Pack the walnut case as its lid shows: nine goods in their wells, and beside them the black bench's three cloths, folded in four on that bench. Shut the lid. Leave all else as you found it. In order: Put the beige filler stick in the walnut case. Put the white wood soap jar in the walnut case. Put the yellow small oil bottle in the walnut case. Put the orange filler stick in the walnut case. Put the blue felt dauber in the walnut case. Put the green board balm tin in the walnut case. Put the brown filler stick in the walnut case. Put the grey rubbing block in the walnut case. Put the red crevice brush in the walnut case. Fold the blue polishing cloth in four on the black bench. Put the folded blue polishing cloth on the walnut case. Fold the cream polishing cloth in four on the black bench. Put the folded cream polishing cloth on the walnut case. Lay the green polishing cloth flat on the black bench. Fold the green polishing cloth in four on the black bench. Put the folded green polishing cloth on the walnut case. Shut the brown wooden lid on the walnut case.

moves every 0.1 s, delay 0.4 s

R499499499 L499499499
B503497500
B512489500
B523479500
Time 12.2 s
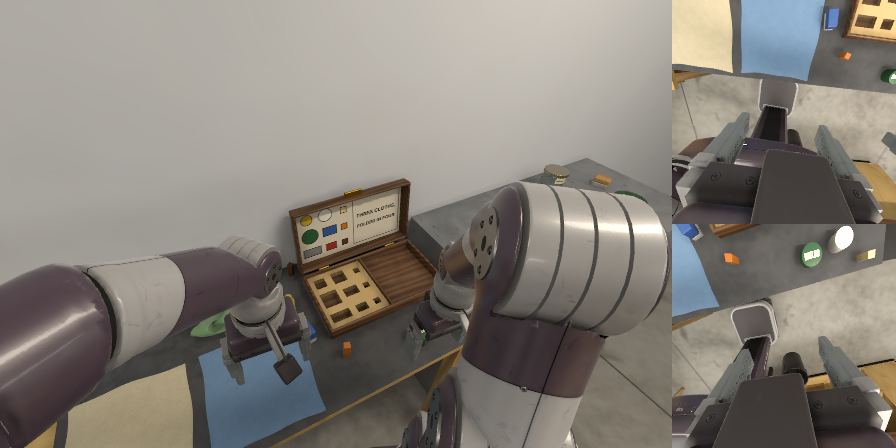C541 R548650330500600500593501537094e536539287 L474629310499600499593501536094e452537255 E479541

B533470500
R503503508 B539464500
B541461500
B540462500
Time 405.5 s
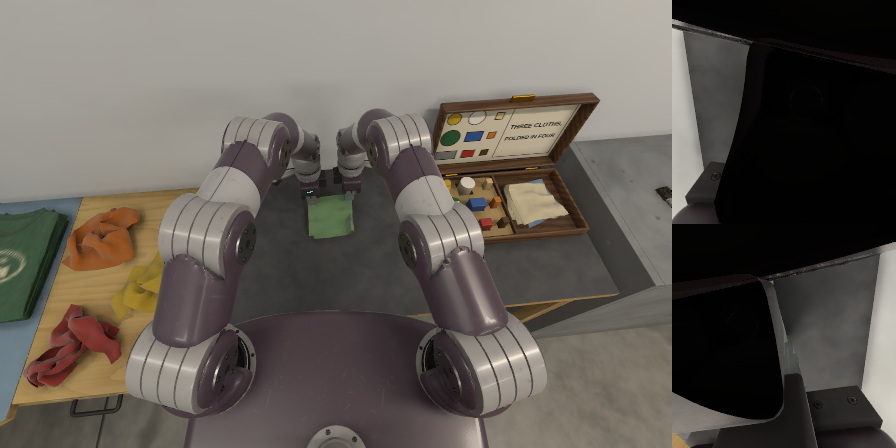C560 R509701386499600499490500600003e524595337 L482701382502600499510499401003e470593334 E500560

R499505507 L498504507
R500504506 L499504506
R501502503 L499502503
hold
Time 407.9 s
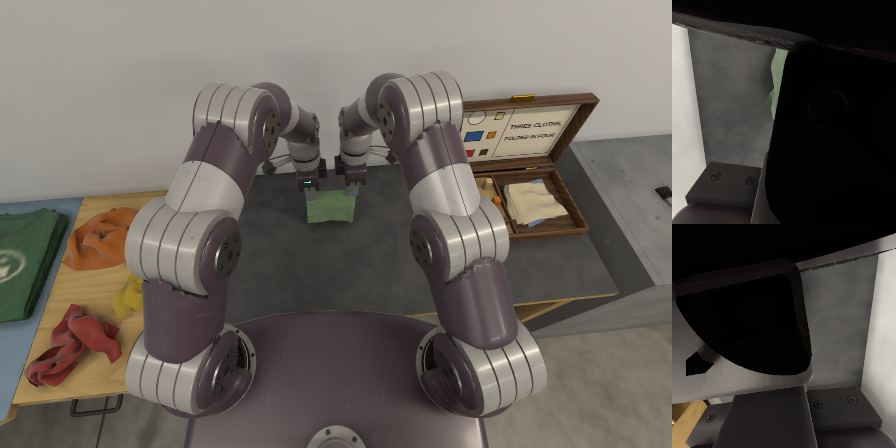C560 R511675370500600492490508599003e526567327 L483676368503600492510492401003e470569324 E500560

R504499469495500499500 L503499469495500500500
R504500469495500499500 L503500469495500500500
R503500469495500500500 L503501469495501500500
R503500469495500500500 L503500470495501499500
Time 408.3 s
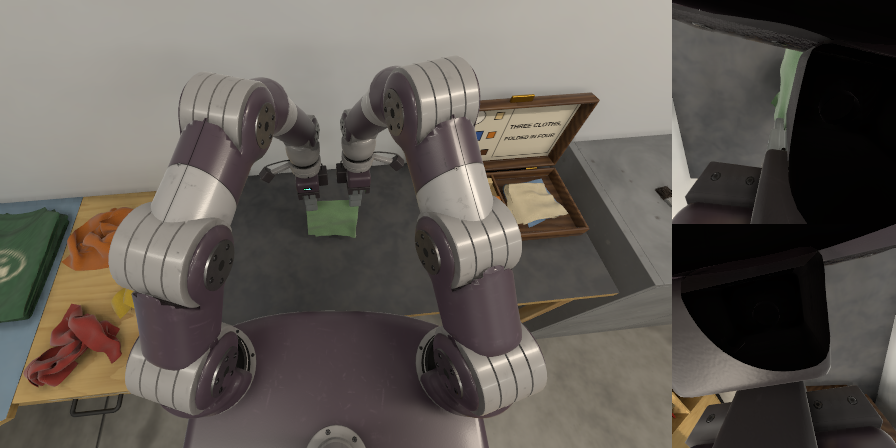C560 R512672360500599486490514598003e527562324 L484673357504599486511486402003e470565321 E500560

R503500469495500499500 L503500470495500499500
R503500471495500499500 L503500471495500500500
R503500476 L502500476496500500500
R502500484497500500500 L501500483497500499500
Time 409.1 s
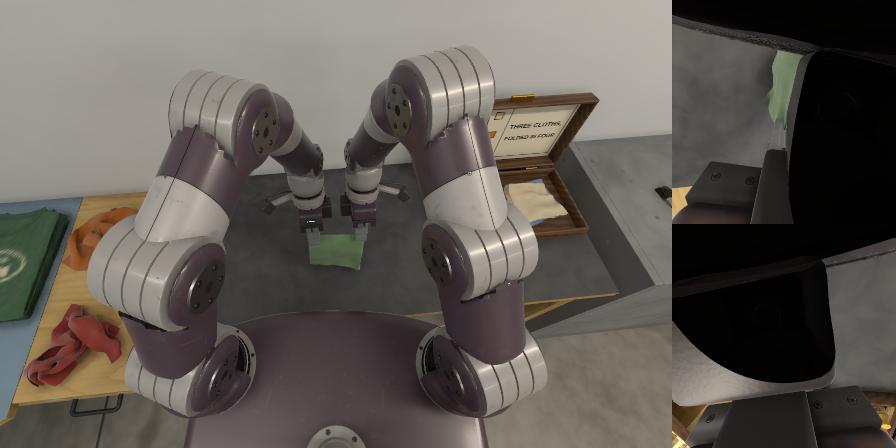C560 R514672336502597474490526596003e526556318 L487673334504597474510474404003e472559314 E500560

hold
hold
hold
hold
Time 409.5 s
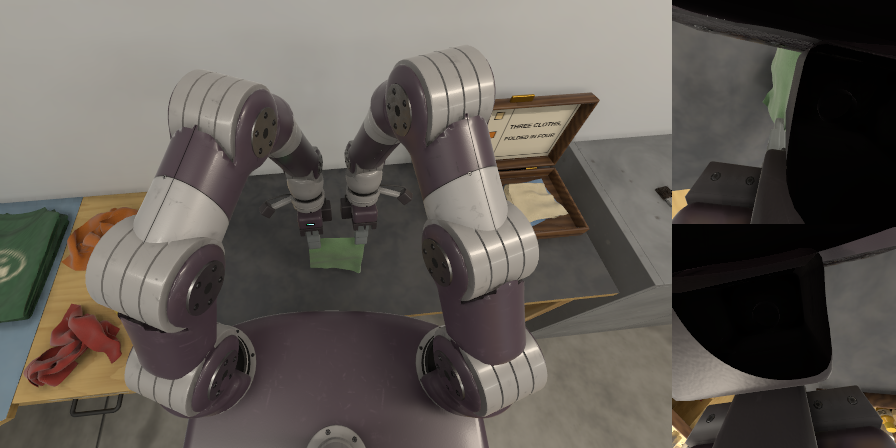C560 R514672335502596473490527596003e526556318 L487674333505596473510473404003e472559313 E500560

hold
hold
hold
hold
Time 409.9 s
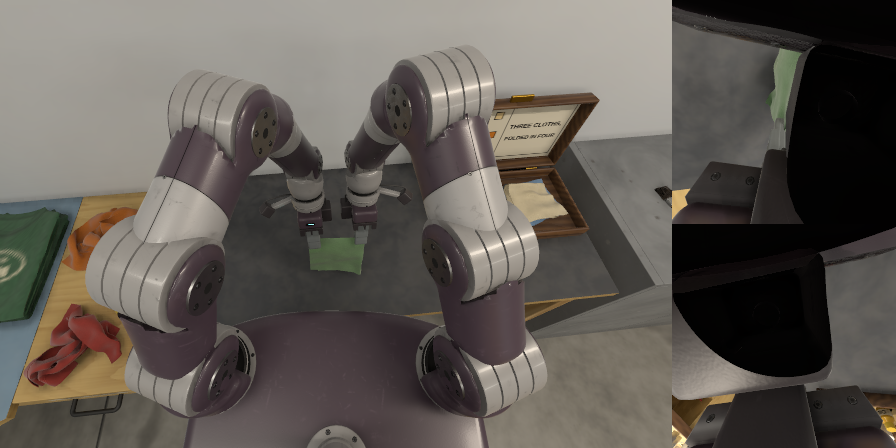C560 R514672335502596473490527596003e526556318 L487673333505596473510473404003e472559313 E500560

hold
hold
hold
hold
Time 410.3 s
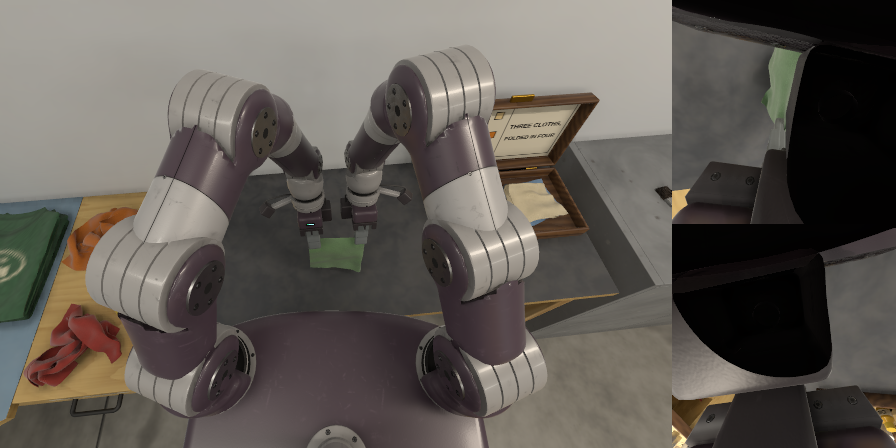C560 R514672335502596473490527596003e526556318 L487673333505596473510473404003e472559313 E500560

hold
hold
hold
hold
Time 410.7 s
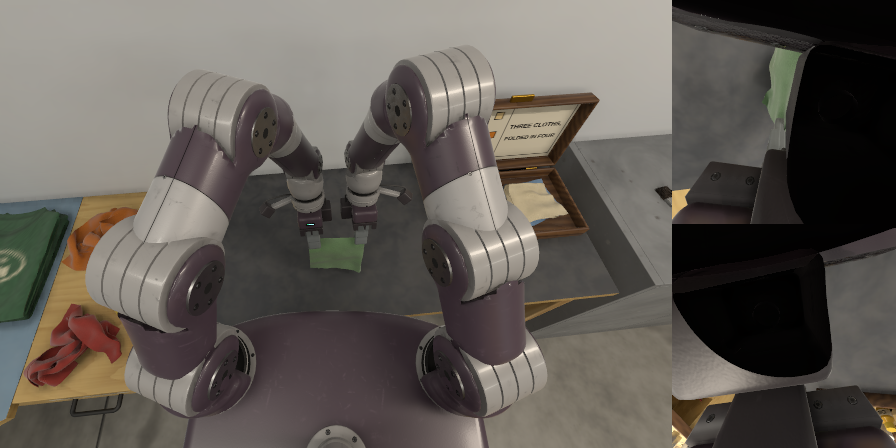C560 R514672335502596473490527596003e526556318 L487673333505596473510473404003e472559313 E500560

hold
hold
hold
hold
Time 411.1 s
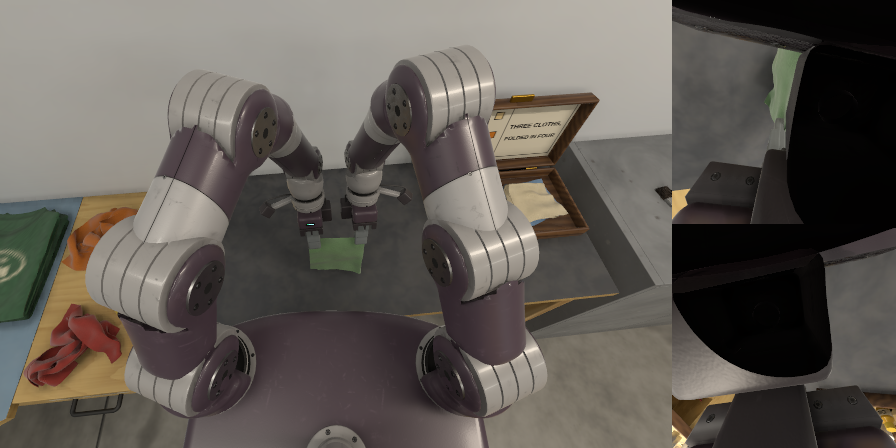C560 R514672335502596473490527596003e526556318 L487673333505596473510473404003e472559313 E500560

hold
hold
hold
hold
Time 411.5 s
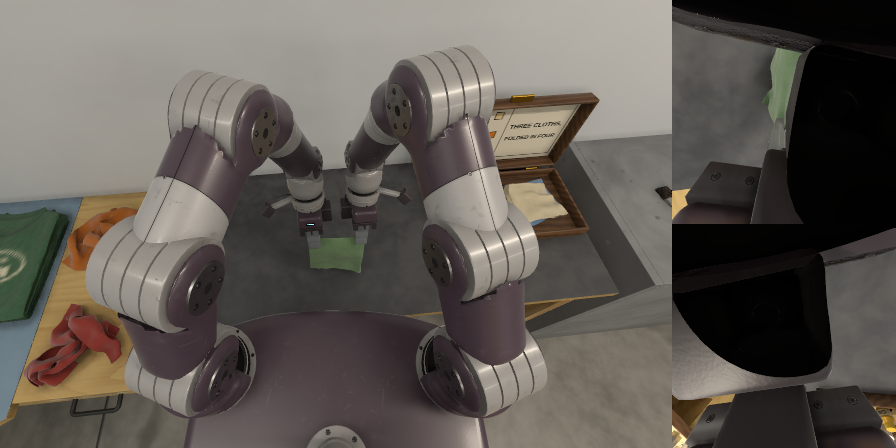C560 R514672335502596473490527596003e526556318 L487673333505596473510473404003e472559313 E500560

hold
hold
hold
hold
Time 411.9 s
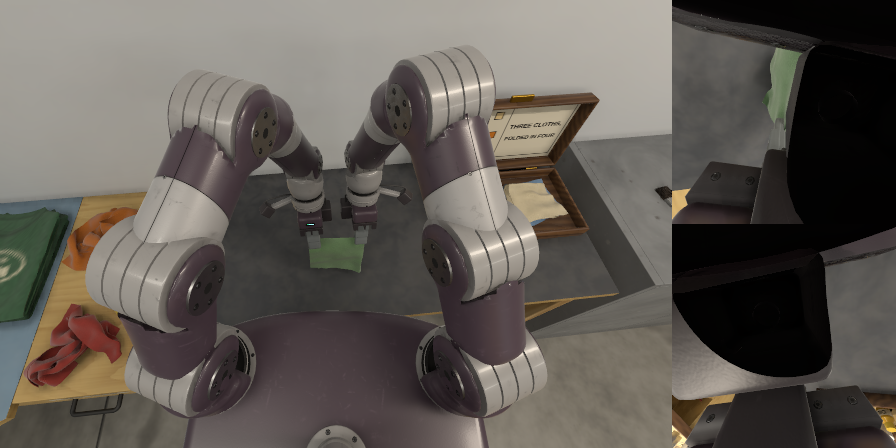C560 R514672335502596473490527596003e526556318 L487673333505596473510473404003e472559313 E500560

hold
hold
hold
hold
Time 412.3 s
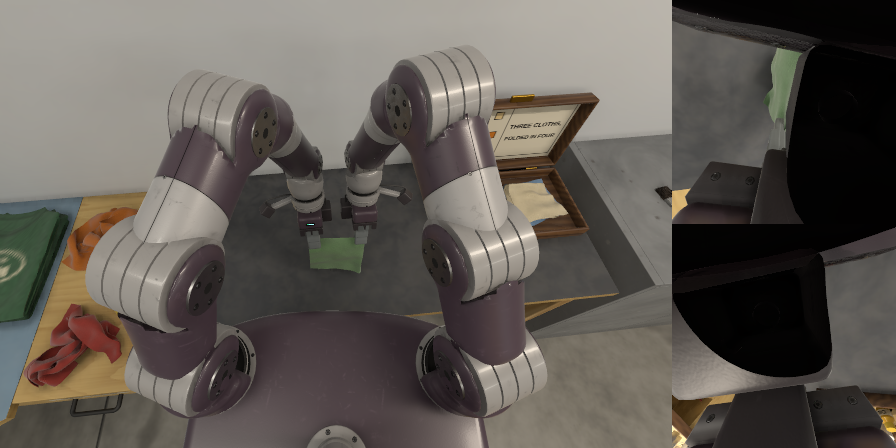C560 R514672335502596473490527596003e526556318 L487673333505596473510473404003e472559313 E500560

hold
R500506500498500499500 L500505500498500500500
R500512502496500499500 L500512501496500500500
R500514503496501500500 L499515503495500500500
R500514504496501500500 L499514505496500500500
R500513506497500499500 L500513506497500499500
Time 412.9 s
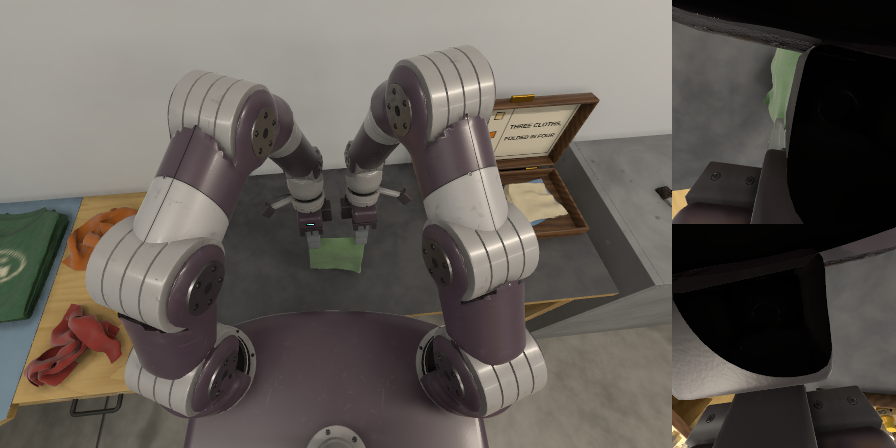C560 R514672335502596472490528596003e526557319 L487674333505596473510473404003e472560314 E500560

R499512510498500499500 L499512509498500499500
R499510514500500500500 L498510513
R498509518 L498509517
R498508520 L498508519501500501500
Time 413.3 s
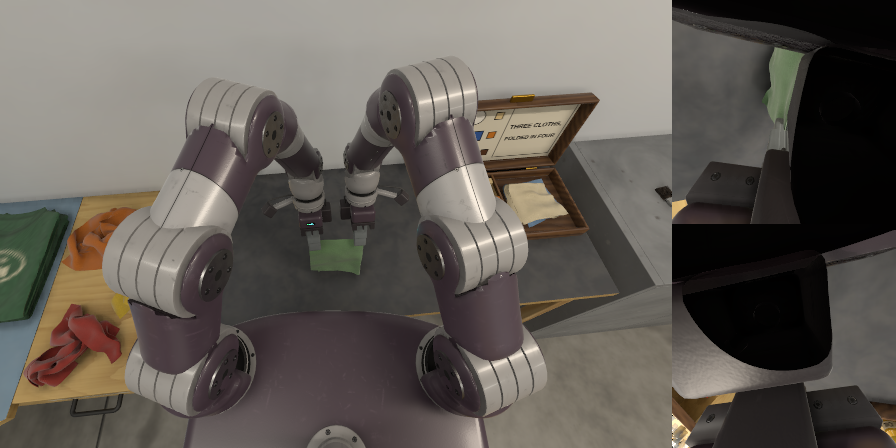C560 R514678336502594466491534594003e525562323 L486679334505594467510466406003e472566319 E500560

R498509521502500500500 L498508519502500501500
R498509520503500500500 L498508519503500500500
R498509520504500500500 L498509519504500500500
R498509520505500501500 L497509519505500501500
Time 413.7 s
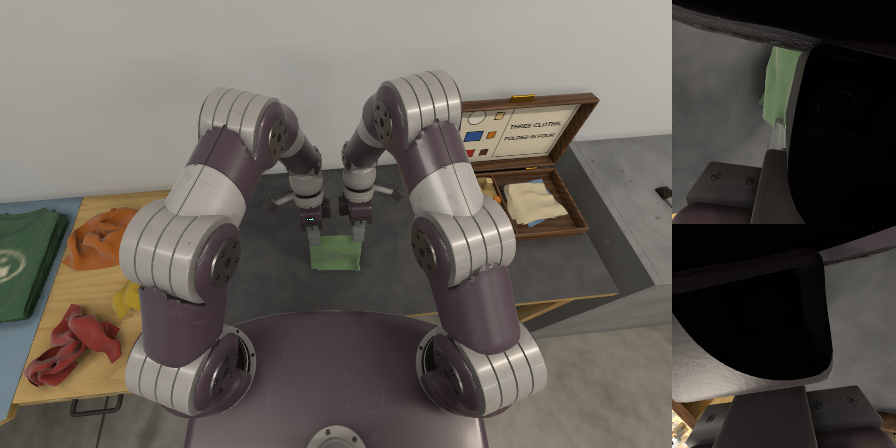C560 R514683343503594465491535593003e524569328 L486684340506593465510464407003e472572324 E500560

R498510520505500501500 L498509518505500501500
R498511520505500500500 L498510518505500500500
R498512520506500500500 L498511518505500500500
R498513519506500501500 L498512518506500501500
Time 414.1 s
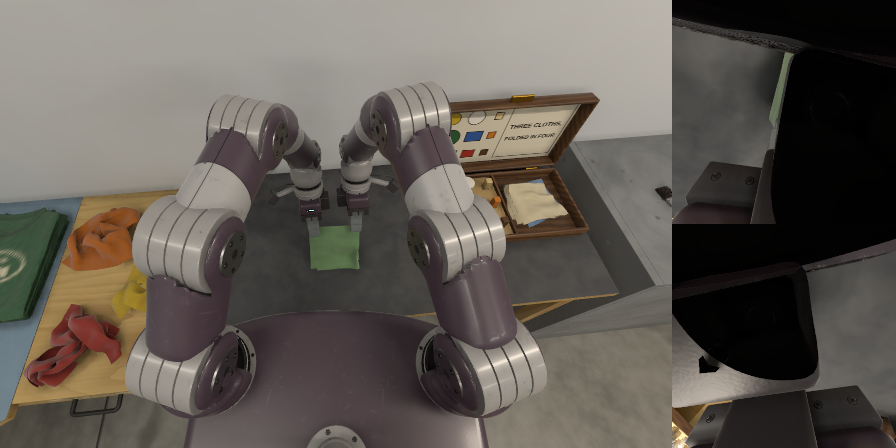C560 R513688352503595468491532594003e524576331 L485688349505595468510468406003e471578328 E500560

R499513518506500501500 L498512517506500501500
R499514517506500501500 L498512516506500501500
R498514517506500500500 L498513516506500501500
R498515517506500500500 L498513516506500500500
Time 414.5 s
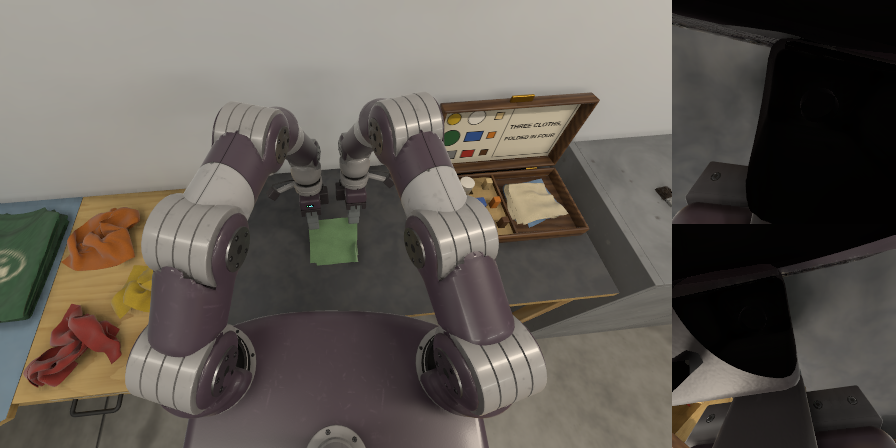C560 R512693361502597475491525596003e524582334 L484693357505597474510474404003e471583330 E500560

R498514518507500501500 L498513517507500500500
R499513516507500501500 L498511516507500501500
R499511514506500500500 L499509514506500501500
R499508513506500500500 L499507512506500501500
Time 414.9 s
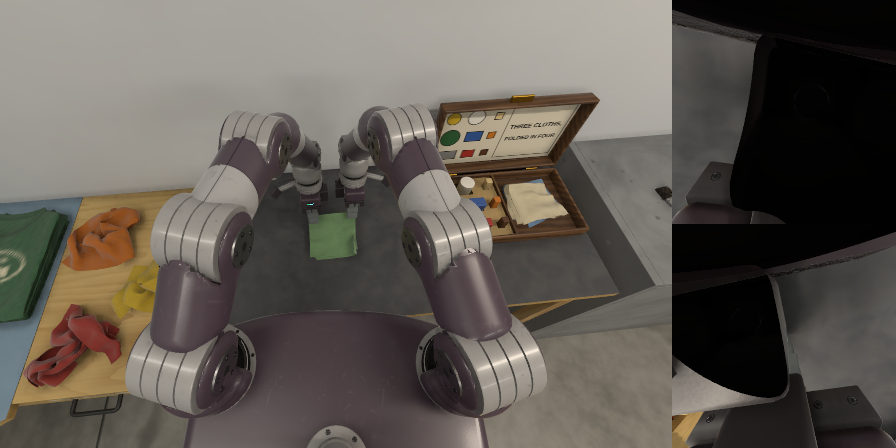C560 R511700370501599483490517598003e524590336 L483700366503599483510483402003e471590333 E500560

R499505511506501501500 L499505510506500501500
R499504509506501501500 L499504509506500500500
R499503508506500500500 L499503507506500500500
R500502505 L499502504
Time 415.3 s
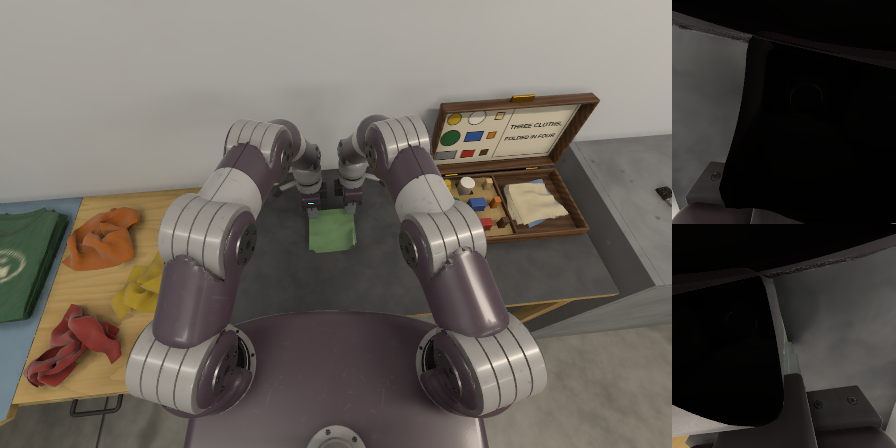C560 R510706377500600491490509599003e524596337 L483705373503600492510491401003e471594334 E500560

hold
L500500500
hold
R500499499 L500498499
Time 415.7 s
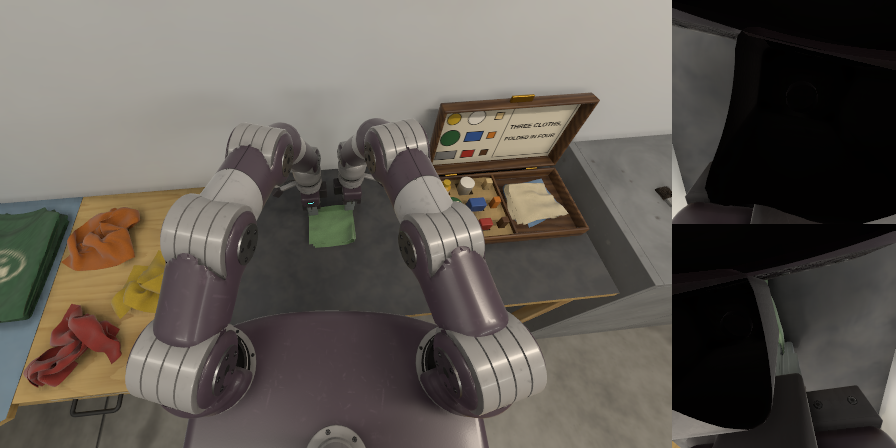C560 R509708381499600499491501600003e524597337 L482707377502600499510499401003e471595334 E500560

R500492499501500500500 L500492500501500501500
R501483499502500500500 L500485501
R501478499 L500480501501500500500
R500477499501500500500 L499478500502500500500
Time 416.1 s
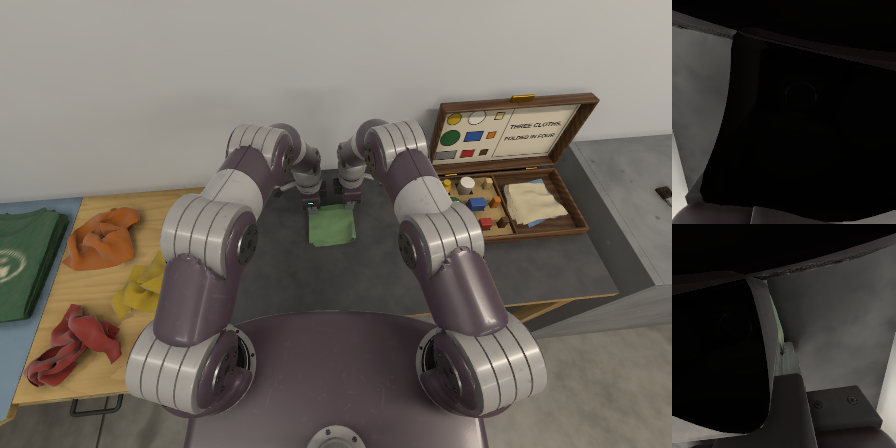C560 R509708381499600500490500600003e524597337 L482707377502600500511500401003e471595334 E500560

R500476499501500500500 L499478501
R500477500501500500500 L500479502501500500500
R500477502503500500500 L500479504503500501500
R500477504504500500500 L499478506504500501500
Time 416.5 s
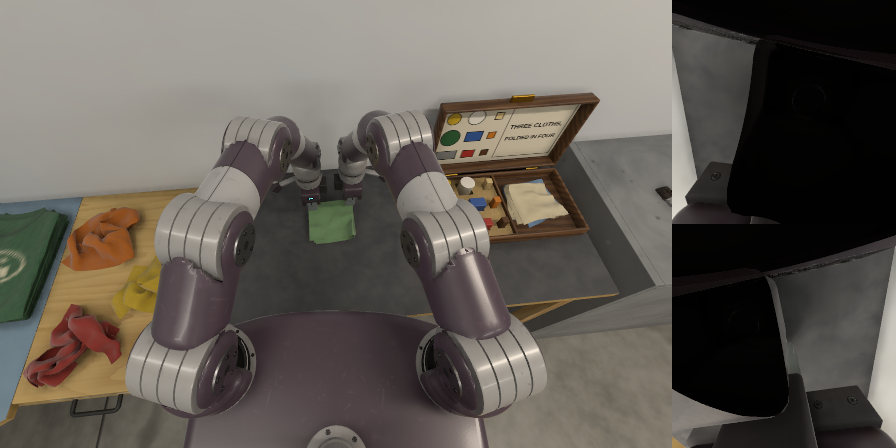C560 R510700382499600502490498599003e524589336 L482699378502600502511502401003e471589332 E500560

R500476506506500501500 L499478507506500501500
R499476509507500501500 L499477510507500501500
R499476510508500501500 L499477511508500501500
R499477510508500500500 L498478511508500501500
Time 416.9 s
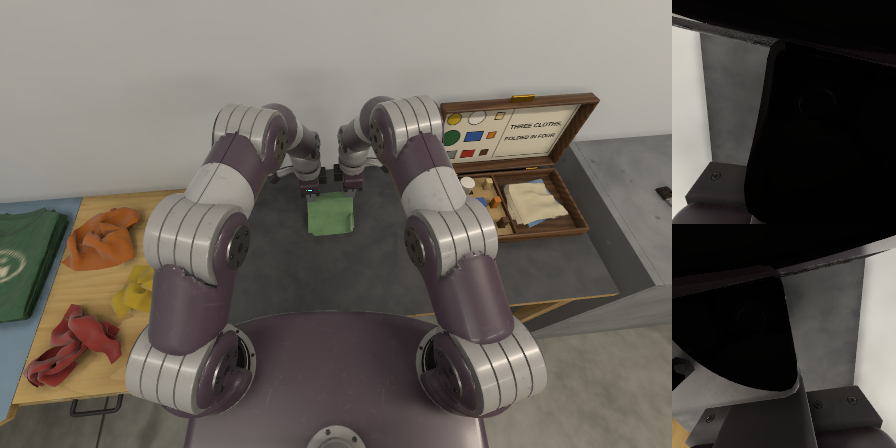C560 R509690383499600506490494599003e525581333 L482690380501600506511506401003e470582330 E500560

R499479509509500500500 L499480511508500501500
R499483508509500501500 L499484510509500501500
R500495504508500501500 L499496506508500501500
R501506500507501500500 L500506500507500501500
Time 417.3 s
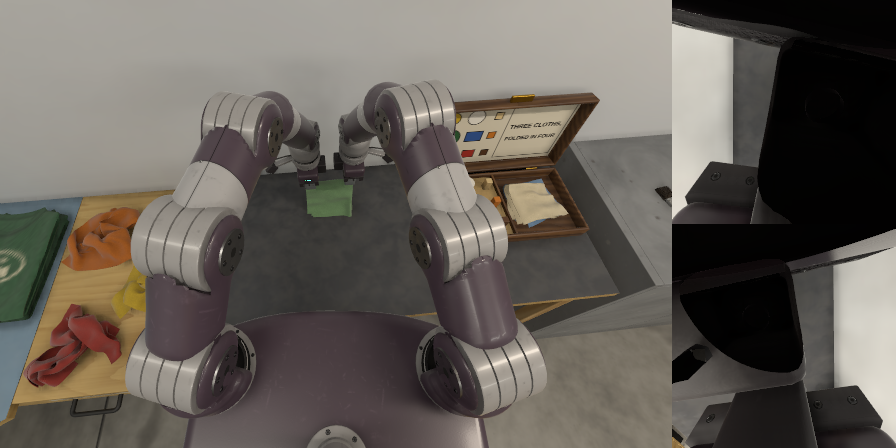C560 R509681387497599516490484598003e526575331 L481682384500599516510516402003e470576328 E500560

R501512494505500500500 L501511494505500501500
R501512489503500501500 L501512489503500500500
R502511483 L501511484
R502510480 L502509481501500500500
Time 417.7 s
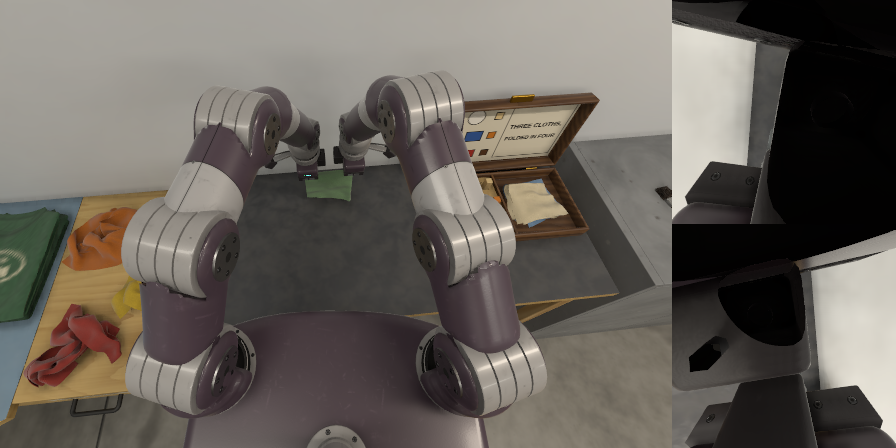C560 R509677390496596527491472596003e526570328 L481678388499596527510527404003e470573325 E500560

R503510479500500499500 L502509479
R503510480 L501510480
R502510480498500500500 L501510481498500500500
R502511479496500500500 L502510480496500500500
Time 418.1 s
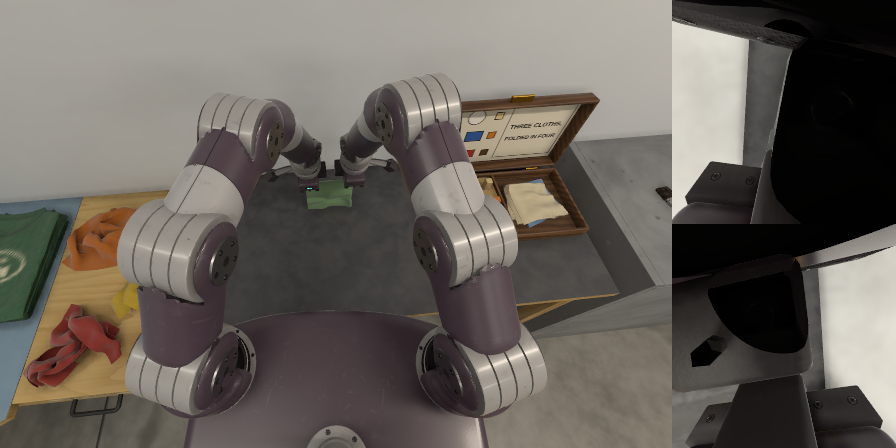C560 R509682385495595531491469595003e525570328 L482683383499595531510531405003e471574324 E500560

R502512479495500499500 L502511480495500500500
R502512478495500499500 L502511480494500500500
R502512478495500499500 L501511480494500499500
R502513479494500499500 L501512480495500499500
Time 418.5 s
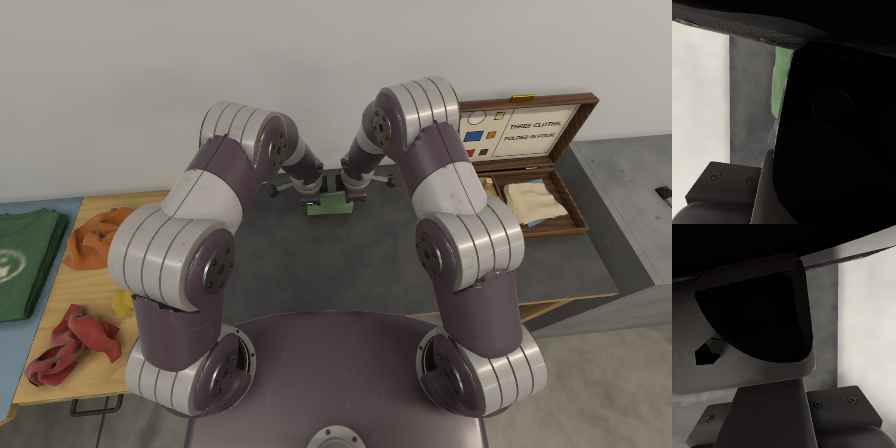C560 R510687375496596528491472595003e524570327 L483688374499596528510528405003e472575321 E500560

R502514480494500500500 L502512481495500499500
R502514480494500500500 L502513482494500500500
R502514481494500499500 L502513482494500500500
R502515481495500499500 L502513481494500499500
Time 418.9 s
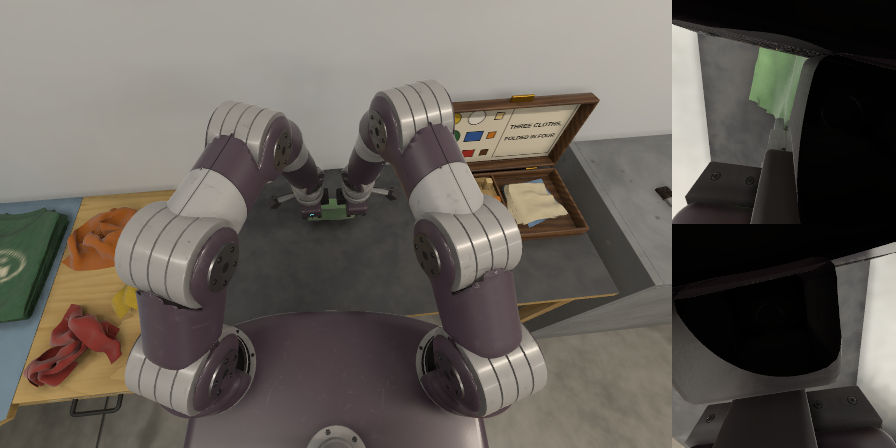C560 R511692368497598521491478597003e523572327 L483693367500598521510521403003e473575322 E500560

R502514481495500500500 L502513481494500499500
R502514480494500500500 L501513482494500499500
R501512483495500500500 L501511484495500500500
R501511484495500499500 L501509485495500500500
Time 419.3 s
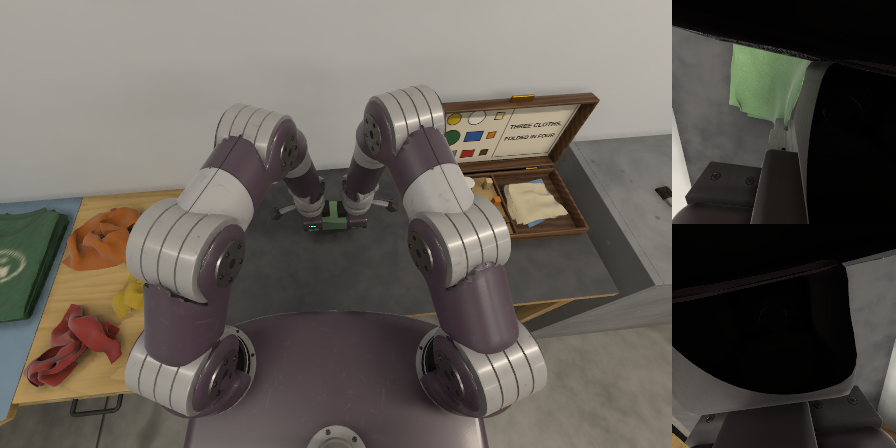C560 R512699360498599513490487599003e522575329 L484699359500599513510513401003e475578324 E500560

R501508486 L501507486
R501506488498500500500 L501505488498500499500
R501504489498500500500 L501504489497500499500
R501504490497500500500 L501503490
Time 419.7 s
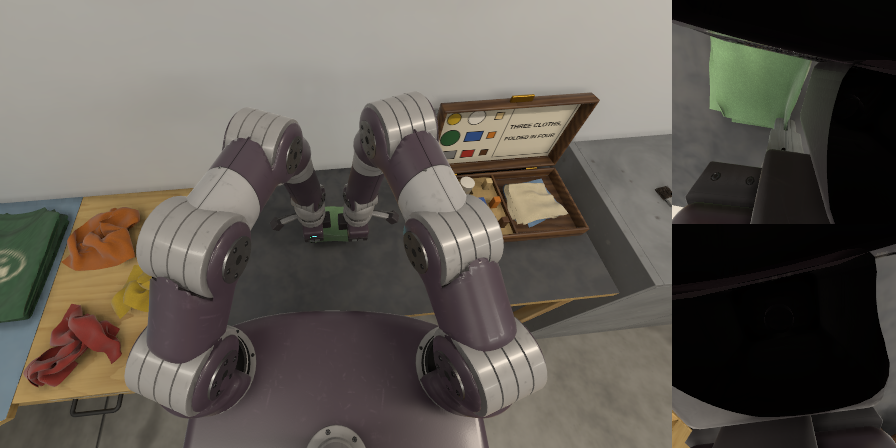C560 R513705352498600505490495599003e521579330 L485704352501600505510505401003e476581325 E500560

R501503493
hold
hold
hold
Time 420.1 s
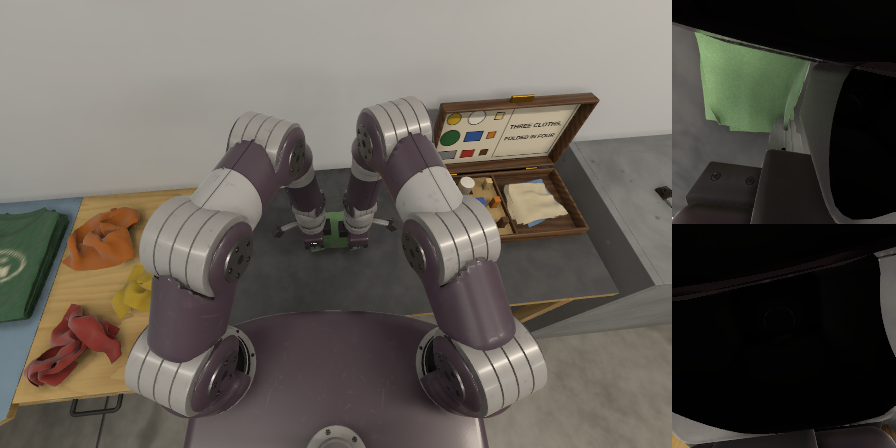C560 R513707348499600501490498600003e520581331 L485707348502600501511501401003e477583326 E500560

R501500496500500500514 L500500495499500500514
R501500493500500500520 L500500492499500500520
R501500491 L501500491
R501498491500500500506 L501498491500500501506
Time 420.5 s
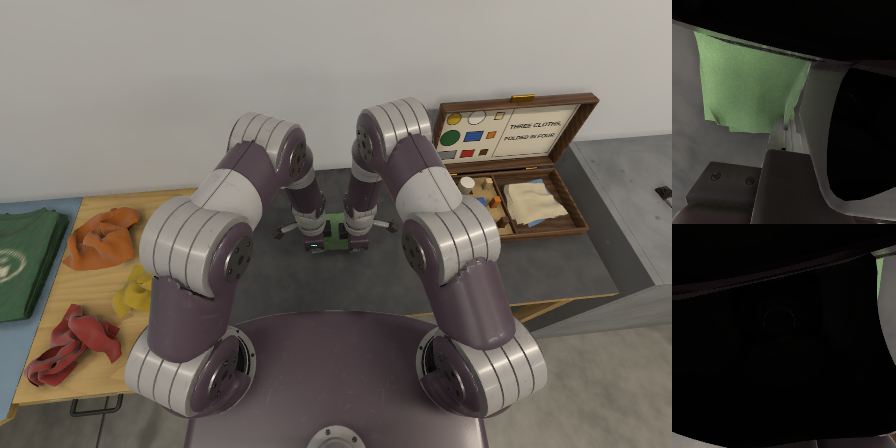C560 R513708347499600500490500600003e520581331 L485707347502600501511501401003e477583326 E500560

R501498491 L501497491
R501497492500500500504 L501497491500500500504
R501495492 L501496491
R500493494 L501493493
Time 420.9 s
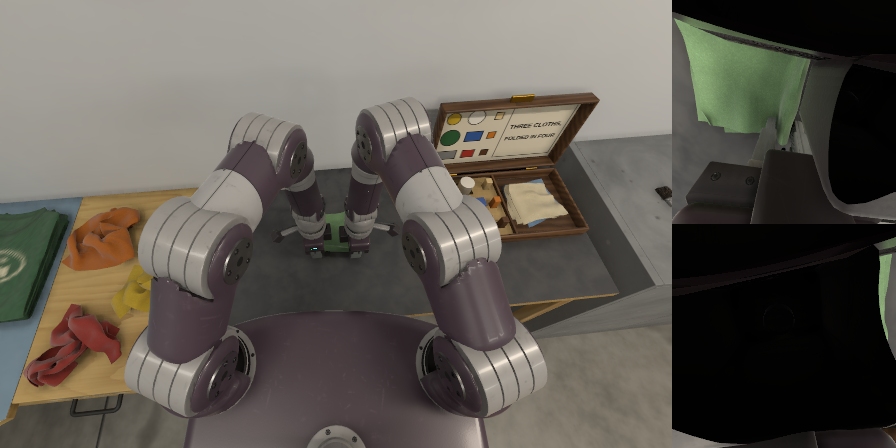C560 R513708344499600500490500600030e520581330 L485707344502600500511500401029e477583325 E500560

R500490498 L500490496
R500488501 L500488499500500499500
R500488504 L500488502
R500489504500500501500 L500489502
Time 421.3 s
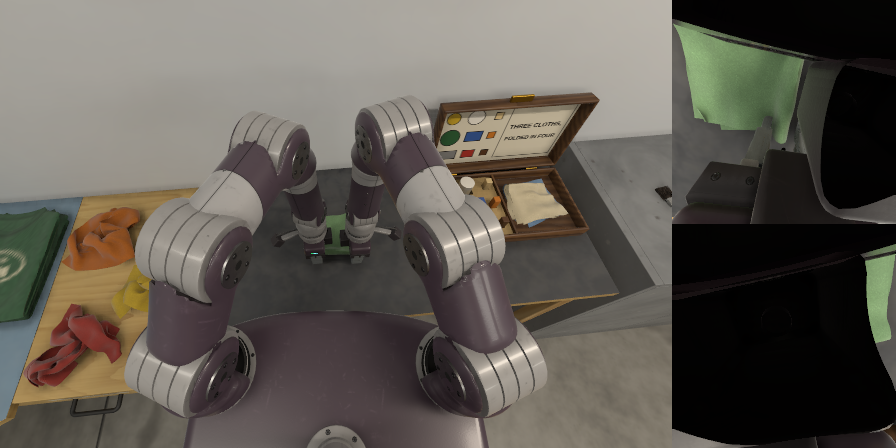C560 R514706341499600500490500600033e519580329 L486705340502600500511500401033e478581323 E500560

hold
R500498499 L500497499
R500499499
hold
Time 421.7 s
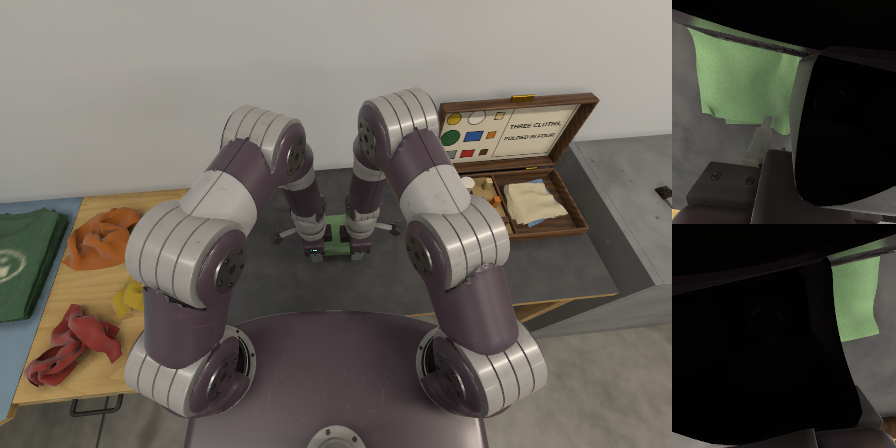C560 R514701342498600500490499600033e521575328 L486700341503600500511500401033e477576321 E500560

R500500499500500500505 L500501499500500500505
R499505500 L500506500501500500500
R499510501 L501510500
R499512501501500501500 L501512499
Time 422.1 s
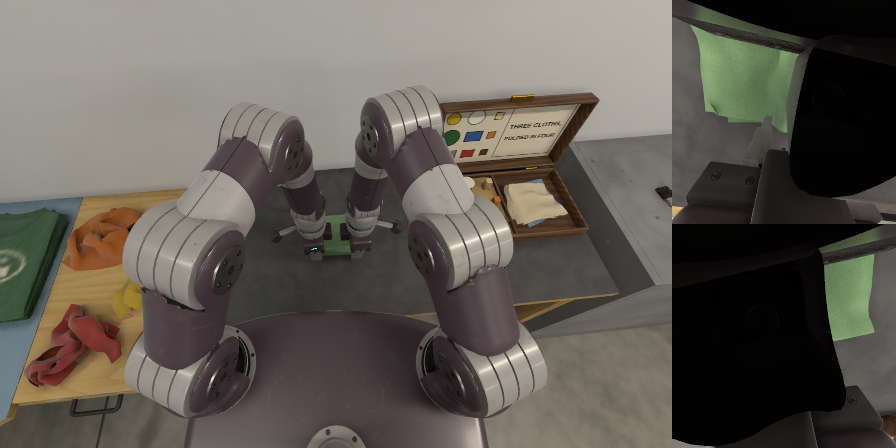C560 R514701343498600500490500600033e521574328 L486700341503600500511500401033e477576321 E500560

R499512501 L501511500501500499500
R499509500 L501509499
R499507499 L501507499500500500503
R500505500500500500503 L500506499500500500503
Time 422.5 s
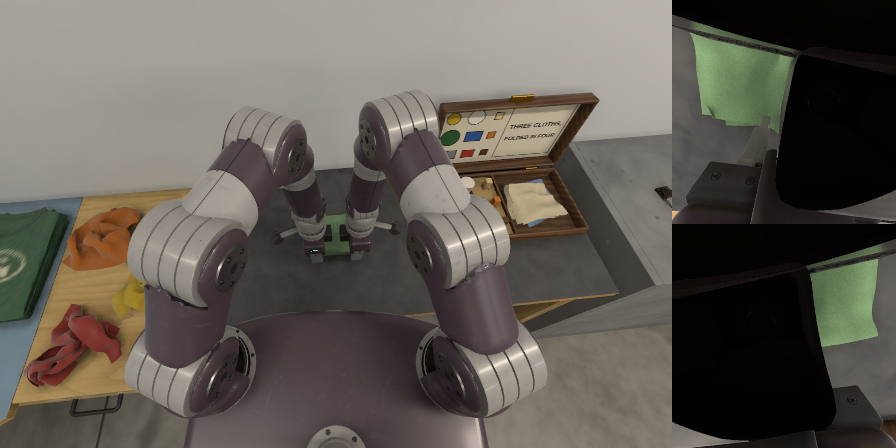C560 R513705343498600500490499600038e521578329 L486704341502600500511500401038e478579322 E500560

R500504500 L500504499500500500496
R500503499501500500495 L500503499
R500503499 L500504499
hold
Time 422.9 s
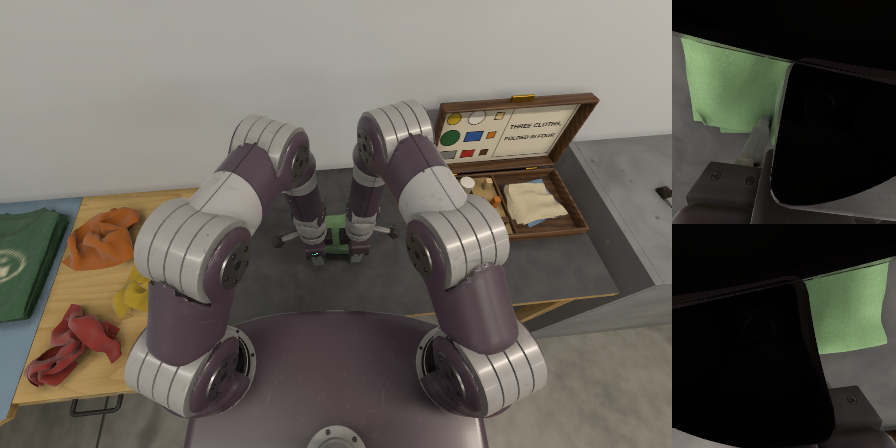C560 R513708343497600500490499600042e520582330 L486707341503600501511501401041e478583323 E500560

R500503499499500500500
hold
hold
hold
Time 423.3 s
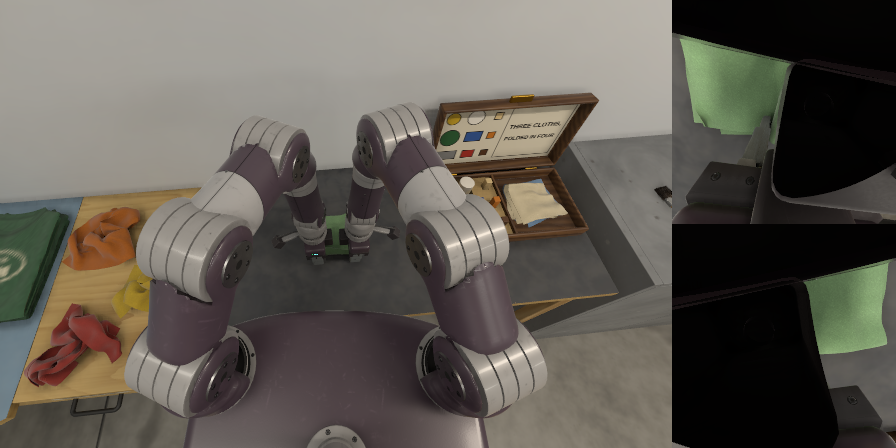C560 R513709344497600502490498600037e520582330 L486708342503600502511501401037e478583324 E500560

hold
R500503498499500500495 L500504498499500499495
hold
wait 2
R501503497499500500495 L500504498499501500494
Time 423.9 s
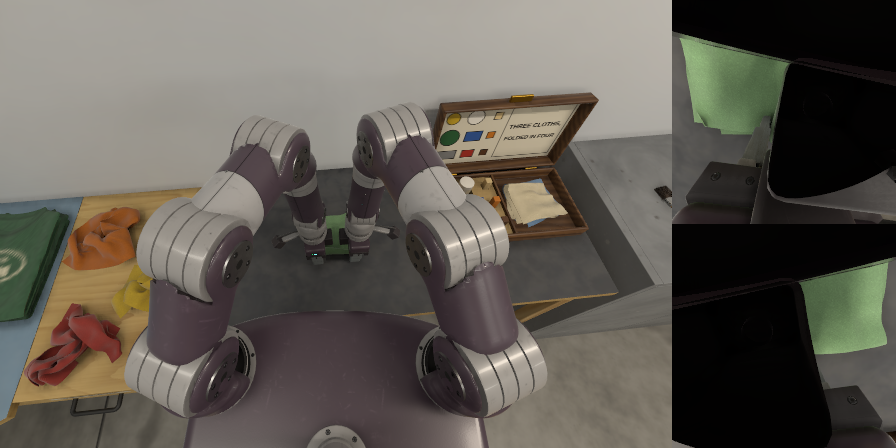C560 R513709344497600502491498600036e520582330 L486708342503600502511502401037e478583324 E500560

hold
R501503497499500500495 L500504497498500500494
hold
hold
